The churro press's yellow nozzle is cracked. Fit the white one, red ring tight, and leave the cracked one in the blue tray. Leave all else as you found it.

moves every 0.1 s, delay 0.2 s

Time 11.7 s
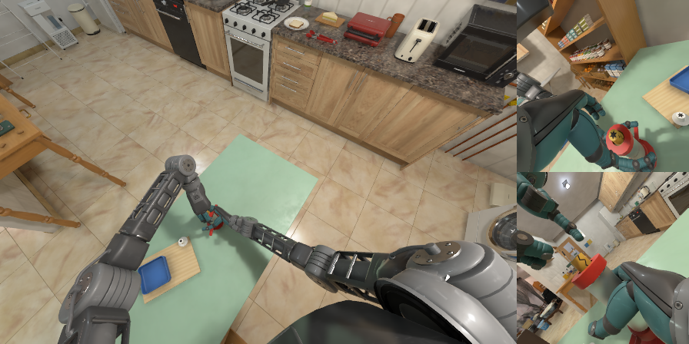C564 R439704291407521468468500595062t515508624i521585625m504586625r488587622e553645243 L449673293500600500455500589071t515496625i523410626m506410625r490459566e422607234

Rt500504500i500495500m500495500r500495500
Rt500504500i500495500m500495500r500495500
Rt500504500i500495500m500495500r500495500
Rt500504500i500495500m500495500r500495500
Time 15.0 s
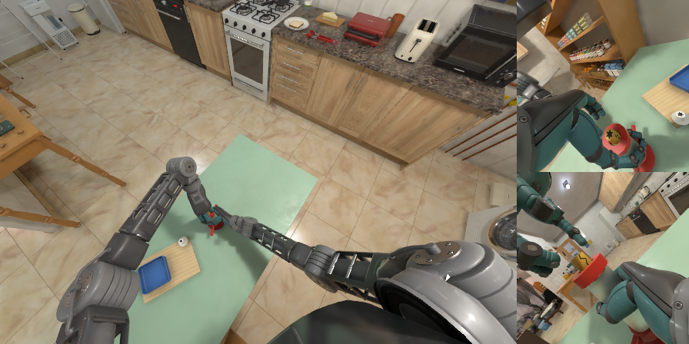C564 R439704291407520468468500595000t516541621i521561622m504550623r488559620e553645243 L449677293500600500455500589071t515496625i523410626m506410625r490459566e422606234

L500516499
L501510500
L500504500
hold
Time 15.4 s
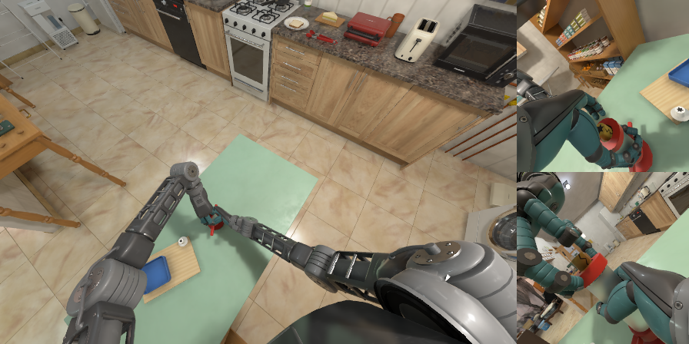C564 R439704291407520468467500595000t516541621i521561622m504550623r488559620e553645243 L449685292500600500455500589071t515496625i523410626m506410625r490459566e425608235

hold
Rr500495498 Lt500496500i500504500m500505500
hold
Lm500505500
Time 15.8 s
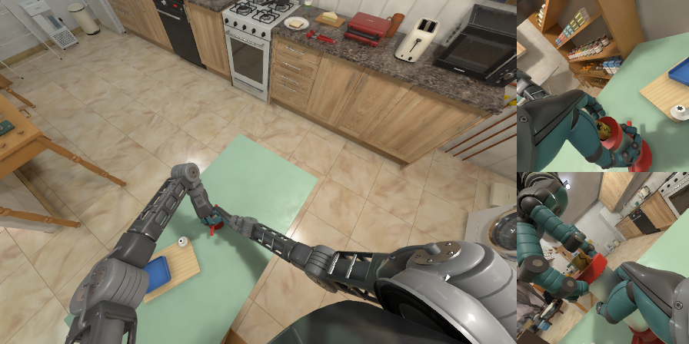C564 R439704291407520468467500595000t516541621i521561622m504550623r488559620e553645243 L449686292500600500455500589071t515496625i523410626m506410625r490459566e426608235

Lt500496500i500504500m501505500
Li500504500m501505500
Lt500496500i500504500m500505500
Lt500502500i500504500m500505500
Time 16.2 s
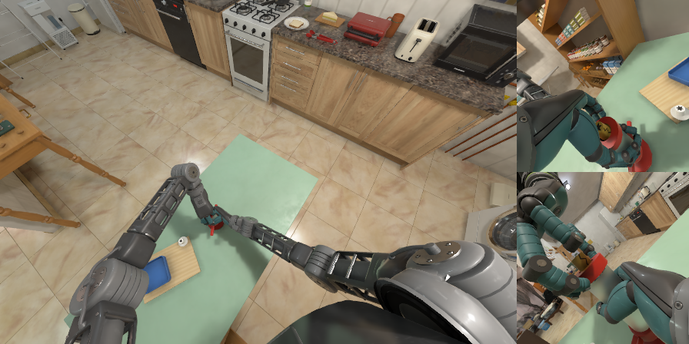C564 R439704291407520468467500595000t516541621i521561622m504550623r488559620e553645243 L449686292500600500455500589062t515492625i523415626m506416625r490459566e426608235

Li500504500m500505500
Li500505500m500500499
Li500505500m500499500
Li500502500
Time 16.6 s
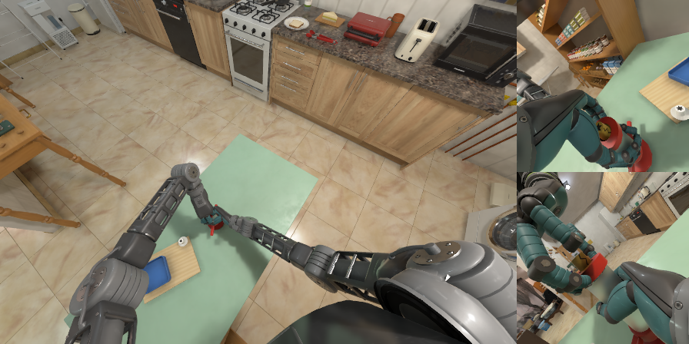C564 R439703291407520468467500595000t516541621i521561622m504550623r488558620e553645243 L449686292500600500455500589057t515493625i523421626m507421625r490459566e426608235

Lt501485499i500507499m500508499r500500499
Lt502470496i499514497m499515496r500500497
Lt503459491i498520495m499520494
Lr500500497
Rt503525488m500494498 Lt503459489i498522495m500521494r500500497
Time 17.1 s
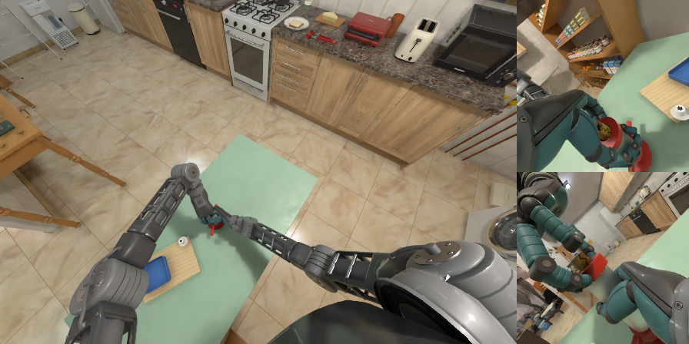C564 R439703291407520468467500595000t516541621i521561622m504550623r488558620e553645243 L448686292500600500455500589052t515490625i524423625m506423625r490459564e426608235

Lm500520494
Lr500500497
hold
L500500500500498500500r500500497
L500500500500487500500
L501500500500476500500r500499498
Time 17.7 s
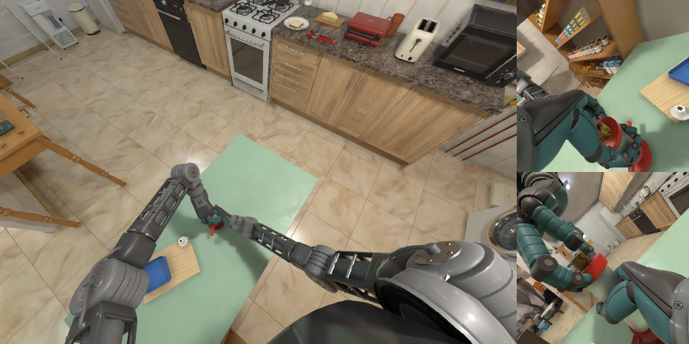C564 R439703291407520468467500595000t516541621i521561622m504551623r488558620e553645243 L449686292500600500455500589051t516489624i524423625m506423625r490459560e426608235

Rt503524489m501493496 L501500501500470500500
L500499501500467500500
L499499502500459500500t512460490m499522493r499499499e478509471
L499500503500451500500
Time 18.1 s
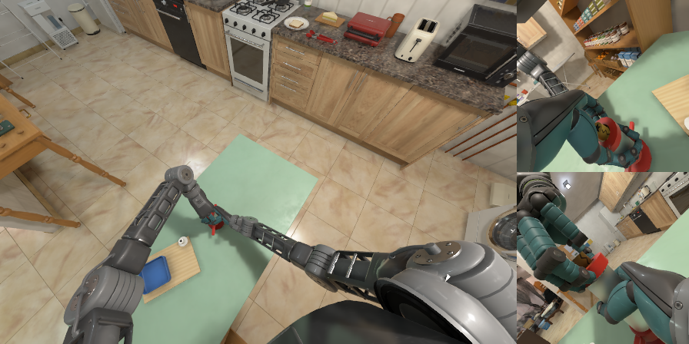C564 R439704291408520468467500594000t516542620i521561622m504550623r488557619e553645244 L449686292500600500432500573051t509489624i525424625m507423625r490459557e422611231

Rt502523490i500490497m501495499r500496499 L498500503500447500500t513459490r499499499
R501500499 L497500501501446500500
L496501501501446500500
L496501501500446501500t502459489i497523494m500520493e482506454
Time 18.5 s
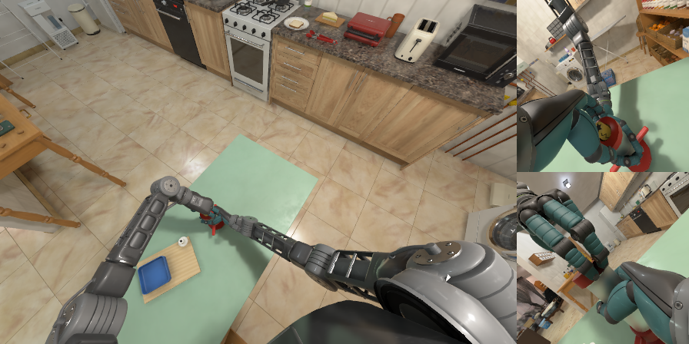C564 R439704291408520467467500594000t516542620i521560622m504549622r488557619e553645244 L450686293500600499401500516051t516490624i525424625m506424625r489457556e413616217

Ri499492498m500494497r501496498 L497502501500447501500e490509457
L498502499501449500500e509523457
L498502498501450500500e527535458
L498503499500450501500e533534467
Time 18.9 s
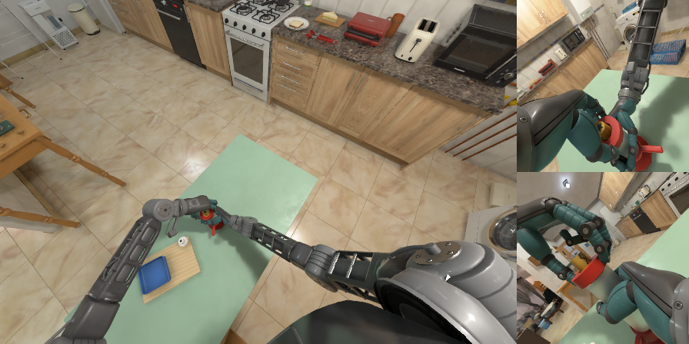C564 R439703291408520468467500594000t516541621i521559622m505550623r488557619e553645244 L449685294500600499418499442051t519490625i525423625m506424625r489457556e407620198

L497503499500449501500t500459489
L497503498500448502500
L498504497499447502500
L499505498499446501500
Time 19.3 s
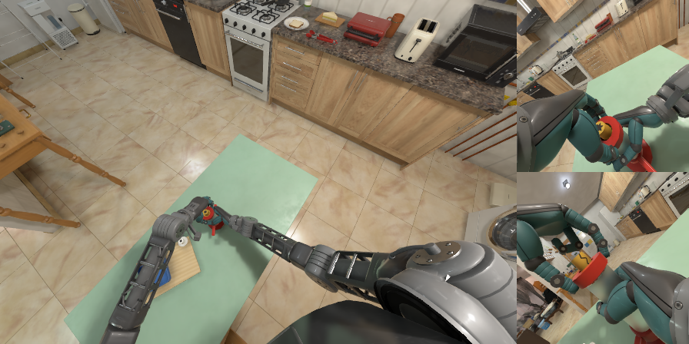C564 R439704291408520468467500594000t516541621i521560622m505549623r488556619e553645243 L449685294501600500477500403051t519490625i525424625m507424625r489457556e419633184

L498505497499446501500
L498504496499446502500e543512520
L499504496499446502500t500458489i497521495m499518494e522502532
L498504497499447502500e522499537
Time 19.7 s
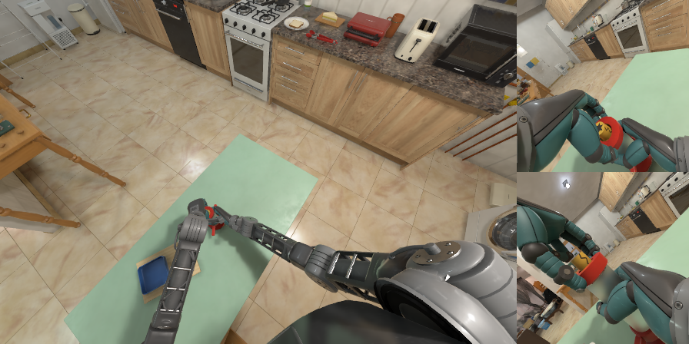C564 R439704291408520468467500594000t516541621i521560622m505549623r488556619e553645243 L448685294502600500552499415051t517491624i525424625m507425625r489457556e441644184

L499504497498462502500e523499528
L501504497498482502500
hold
hold
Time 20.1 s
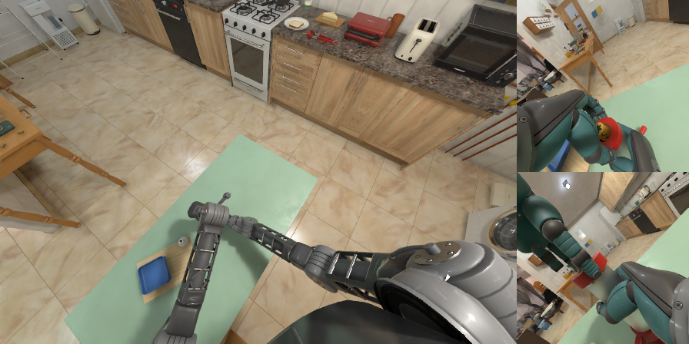C564 R432707291407520468467500595000t516541621i521559622m505549623r488556619e546648243 L440688294501600501595499468051t514491624i525425625m506425625r489457556e443647195

L500504498499502500500t503462492i497518496m500516495
L500504498499504501500t501482499i498508499m500508499
L502504499499506501500t500501500i500499500m500499500
L506504501499511501500t499502500i500498500m500497500
